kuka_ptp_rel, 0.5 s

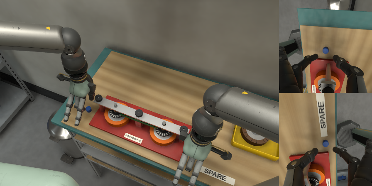R joints 82 66 -111 118 -66 -13 -25, 378 -330 67, -5 2 -100, -96 28 5, 39, tips 0 -29 144, 23 102 129, 0 28 147, -23 103 129. L joints 89 13 -118 78 -64 7 -39, 543 80 67, -6 2 -100, 96 -28 -7, 39, tips 0 29 145, 23 -102 129, 0 -28 146, -23 -101 131. Torso joints 896. Base. Camera 80 -229 838, 57 12 -82, 16 -99 -4

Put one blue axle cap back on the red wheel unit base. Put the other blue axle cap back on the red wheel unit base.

R: PTP_REL {A1 -1.02, A2 -1.55, A3 -3.67, A4 -2.11, A5 4.25, A6 -1.81, A7 -1.25}
R: GRIP(26.3)
R: SET_thumb({thumb_x 0.0, thumb_y 6.1, thumb_z 0.0})
R: SET_middle({middle_x 0.0, middle_y -8.1, middle_z 0.1})
L: PTP_REL {A1 -2.17, A2 -0.44, A3 -1.65, A4 -2.00, A5 2.30, A6 -0.74, A7 -1.05}
L: GRIP(25.0)
L: SET_thumb({thumb_x 0.0, thumb_y -8.1, thumb_z -0.1})
L: SET_middle({middle_x 0.0, middle_y 7.7, middle_z 0.8})
SET_torso({t1 -4.3})
